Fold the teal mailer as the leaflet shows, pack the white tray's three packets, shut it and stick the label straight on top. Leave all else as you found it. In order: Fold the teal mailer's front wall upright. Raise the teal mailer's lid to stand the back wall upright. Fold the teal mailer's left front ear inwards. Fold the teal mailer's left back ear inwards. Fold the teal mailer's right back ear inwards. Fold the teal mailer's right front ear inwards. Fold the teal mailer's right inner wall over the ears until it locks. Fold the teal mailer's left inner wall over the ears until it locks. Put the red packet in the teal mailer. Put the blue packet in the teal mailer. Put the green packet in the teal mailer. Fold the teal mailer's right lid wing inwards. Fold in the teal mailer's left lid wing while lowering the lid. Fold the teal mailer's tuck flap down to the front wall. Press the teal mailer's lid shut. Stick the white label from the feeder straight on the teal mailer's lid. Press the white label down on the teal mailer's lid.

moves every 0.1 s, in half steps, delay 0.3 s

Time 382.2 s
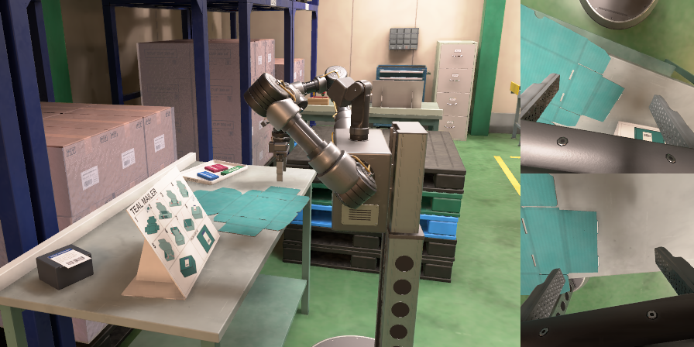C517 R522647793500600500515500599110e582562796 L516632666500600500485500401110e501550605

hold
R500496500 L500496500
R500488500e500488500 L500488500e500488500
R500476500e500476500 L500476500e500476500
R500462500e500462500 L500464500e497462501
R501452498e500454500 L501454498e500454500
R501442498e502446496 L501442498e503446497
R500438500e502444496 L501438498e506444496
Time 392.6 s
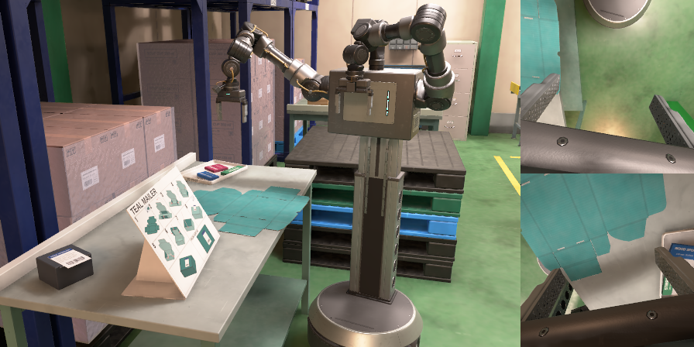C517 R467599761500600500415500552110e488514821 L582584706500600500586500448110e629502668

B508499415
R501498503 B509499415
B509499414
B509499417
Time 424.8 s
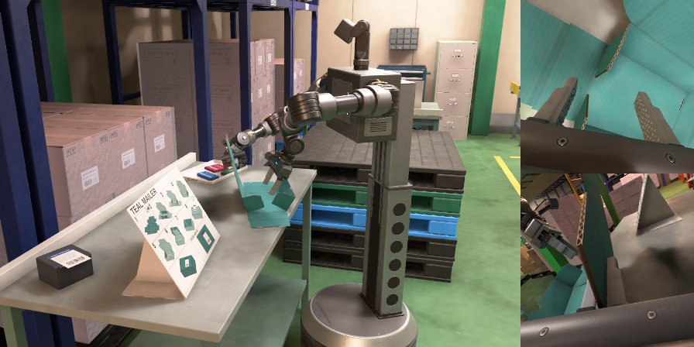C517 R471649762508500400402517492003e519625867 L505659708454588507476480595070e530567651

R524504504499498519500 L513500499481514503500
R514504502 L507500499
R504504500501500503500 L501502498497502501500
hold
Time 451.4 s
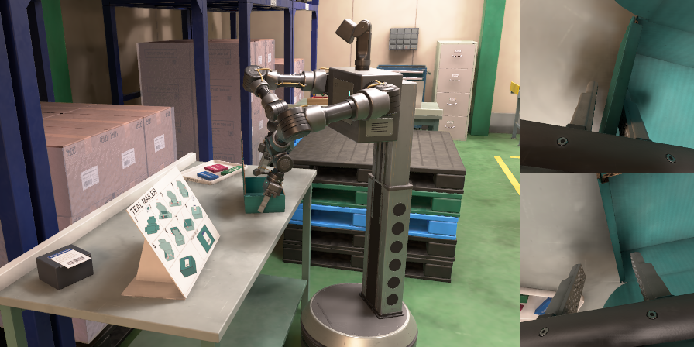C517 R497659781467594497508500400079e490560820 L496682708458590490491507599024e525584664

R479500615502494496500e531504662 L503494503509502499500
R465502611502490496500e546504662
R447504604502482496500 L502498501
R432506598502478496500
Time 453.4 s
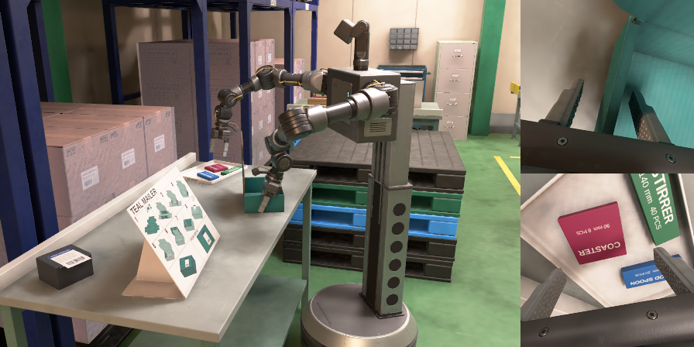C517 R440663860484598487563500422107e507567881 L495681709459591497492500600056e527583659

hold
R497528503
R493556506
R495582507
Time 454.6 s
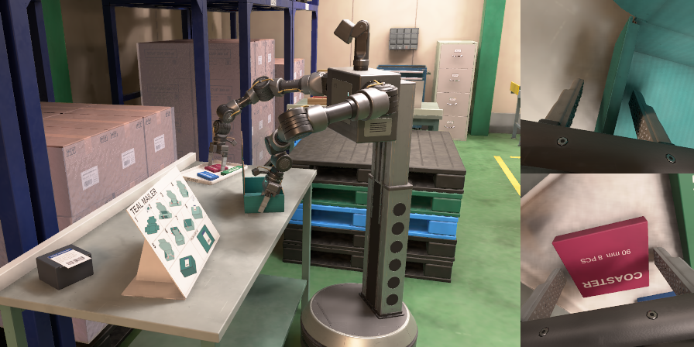C517 R439683862484598487563500422107e504581875 L496681709459591497492500600056e527583659

hold
hold
R500500500500500500497
hold
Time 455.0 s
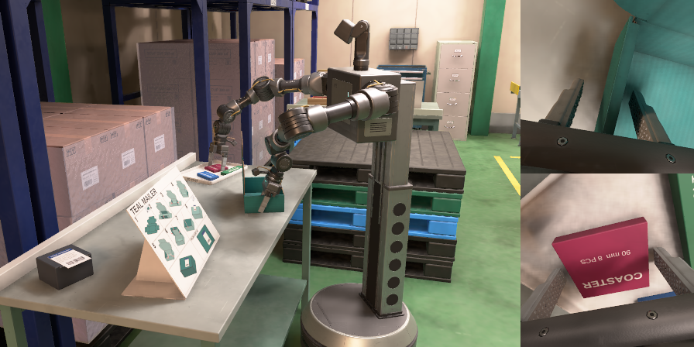C517 R439683862483598487562500422104e504581875 L496681709459591497492500600056e527583659

R501500498500500500497
hold
R500498500500500500497
hold
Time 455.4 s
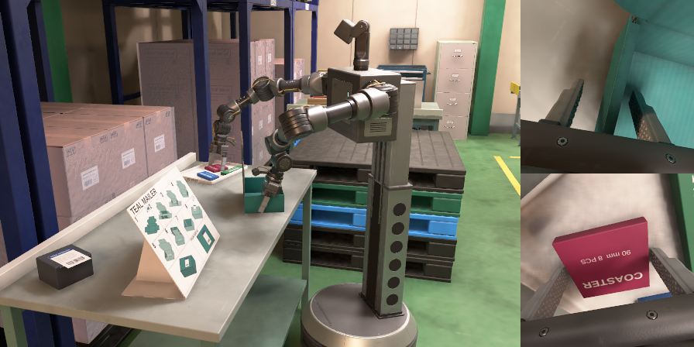C517 R439683862484598487562500422098e504581875 L496681709459591497492500600056e527583659

R500500500500500500497
hold
R500500500500500500497
hold
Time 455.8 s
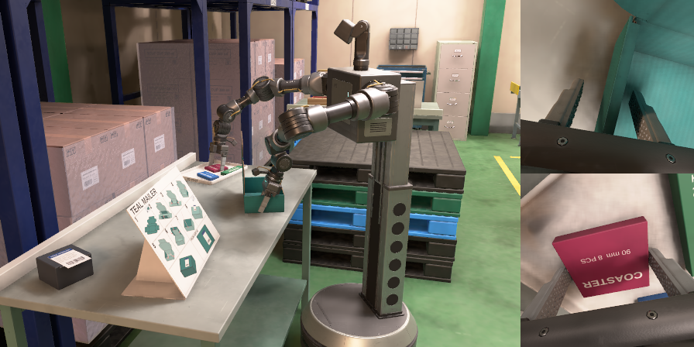C517 R439683862484598487562500422092e504581875 L496681709459591497492500600056e527583659

R500500500500500500497
hold
R501498498500500500497
R500494500500500500497
R500488500500500500497
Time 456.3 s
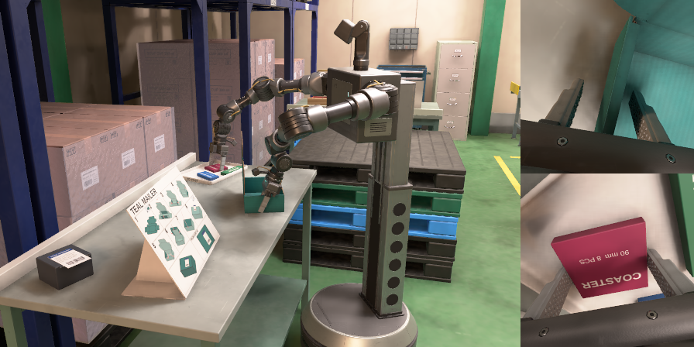C517 R439683862484598487562500422090e504581875 L496681709459591497492500600056e527583659

R502474501500500500497
R503462499500500500497 L500500500
R500450500500500500497
R500450500500500500497
R500464500500500500497
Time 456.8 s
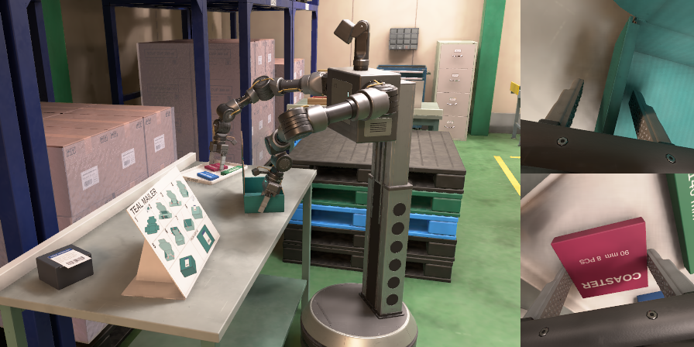C517 R439680862484598487562500422089e504578876 L495681709459591497492500600056e527583659

R502484501500500500497
R500496500500500500497
R500500500500500500497
R501500498500500500497
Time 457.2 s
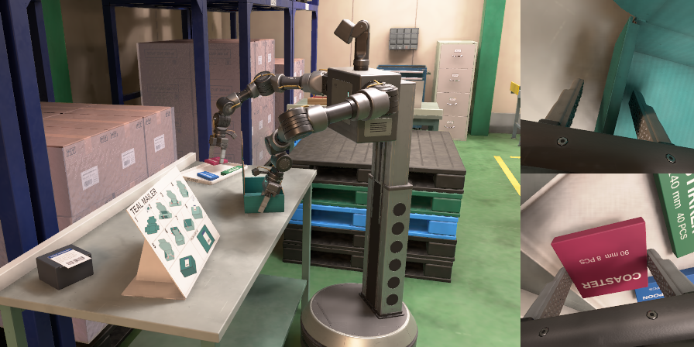C517 R439672862483598487562500422089e505574878 L495681709459591497492500600056e527584659

R501500498500500500497
R501500498500500500497
R503498497500500500497 L500500500500500500496
R518488483500502500497
R536476465500506500497
R558462444500510500497
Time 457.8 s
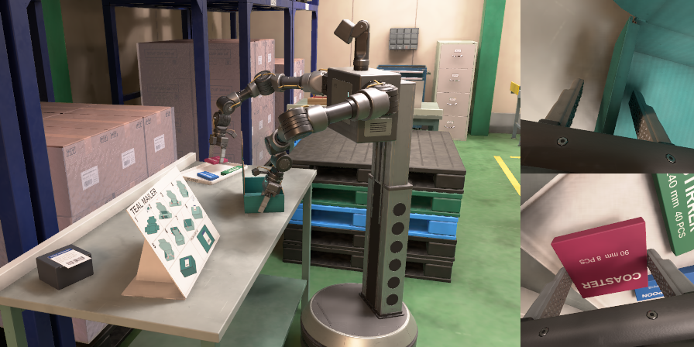C517 R439672862483598487562500422089e505573878 L495681709459591497492500600056e527584659

R572456430500514500497e528464537 L503498499500500500496
R582458421500516500497
R586468416501518498497 L501500498500500500496
R586480416501520498497
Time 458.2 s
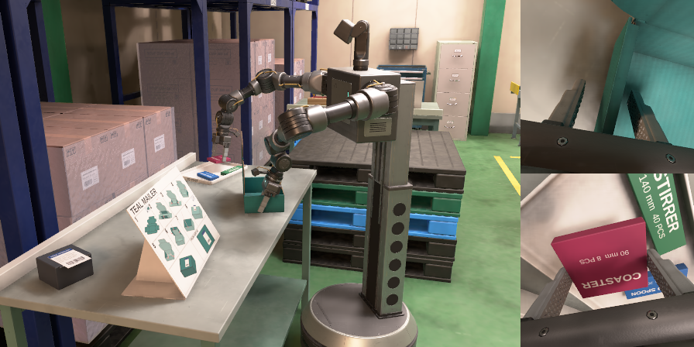C517 R448666853482598488558500418089e510569884 L495681709459591497492500600048e527584659

R587488415498520499497 L500500500500500500496
R591492416498522499497 L500500500
R591494416498522499497e477494471 L500500500500500500496
R589494415501522498497
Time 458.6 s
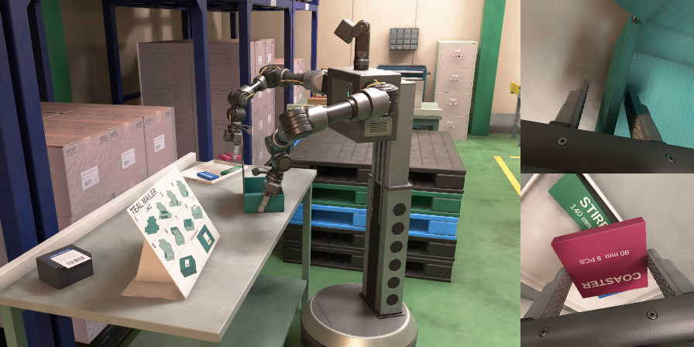C517 R464662837481598491547501412089e511566887 L495681709460591497492500600040e527583659

R589494415501522498497 L500500500500500500496
R589494415501522498497
R588494413498522499497 L500500500500500500496
R579496407498522499497
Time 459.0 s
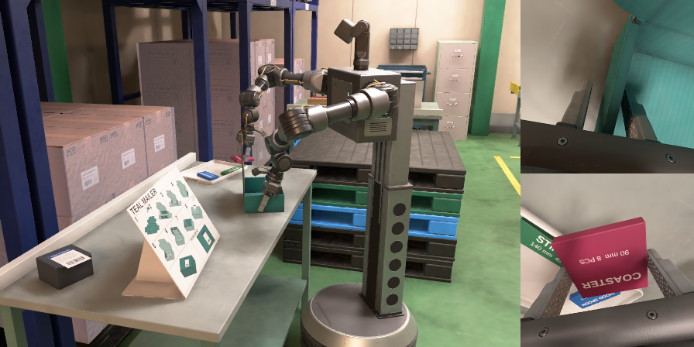C517 R479661824480598493536500407089e506565880 L495681709460591497492500600032e527584659

R570496399500520500497e438490360 L502498501500500500496
R552498389500518500497e443488343 L501500498e498494504
R535498383500514500497 L501500498500500500496e498494504
R518498378501512498500
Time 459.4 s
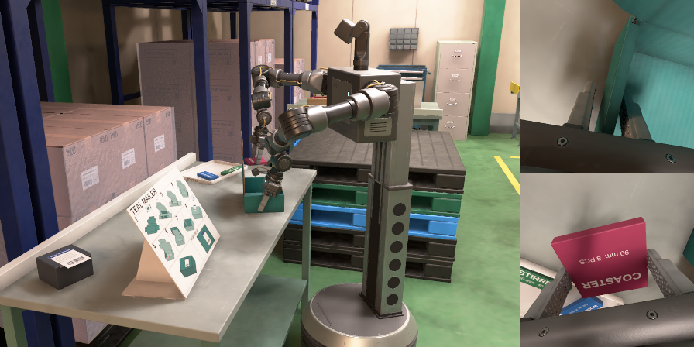C517 R494660808479598495522500403089e496565860 L495681709460591497492500600024e527584659

R509500378501510498500e484478349 L502502501500500500496
R502498380498508499500e497474360
R501498377497508501500e506480364 L500498500500500500496
R503500376499508502500 L500498500
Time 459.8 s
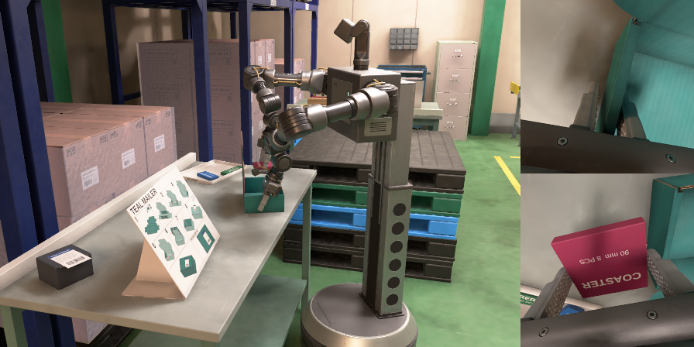C517 R501659786479598498514501401089e490562831 L496681709460591497492500600016e527583659

R502504378500508500500 L500500500500500500497
R501522392500506500500
R500546411498506499500 L500500500500500500497
R500578446
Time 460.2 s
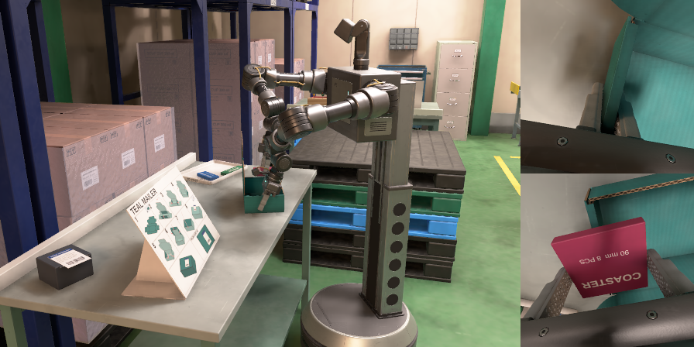C517 R501659763479598499508500400089e491560806 L495681709460591497492500600010e527583659

R500598478
R500590500
R498568504
R499544502
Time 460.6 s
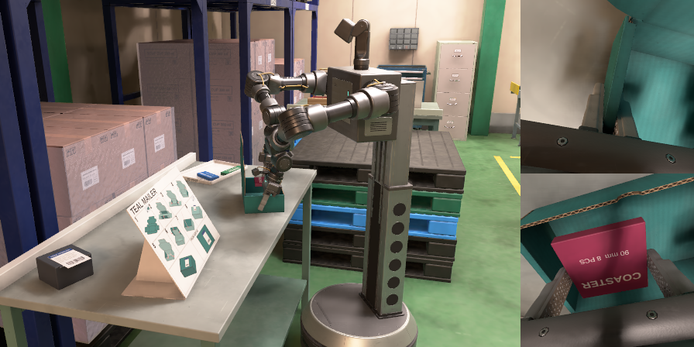C517 R501669748480598499505500400089e494572795 L496681709459591497493500600009e527583659

R501530503499500502512
R502518501
hold
hold
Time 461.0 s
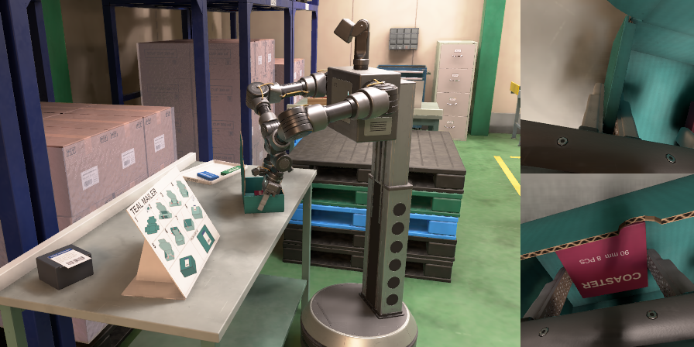C517 R501682748480598499505500400089e495580795 L495681709459591497492500600009e527583659

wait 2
R499494502
R499472502
R499442502
R500410504
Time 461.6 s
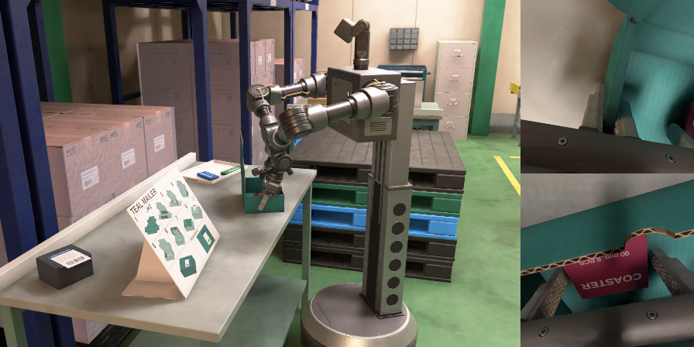C517 R502683748479598498505500400101e495581795 L495681709459591497492500600009e527583659

R500394515503502499497
R500406548501504498500e489414539
R498434584501510498500e487420564
R499468614499514497497e484448593
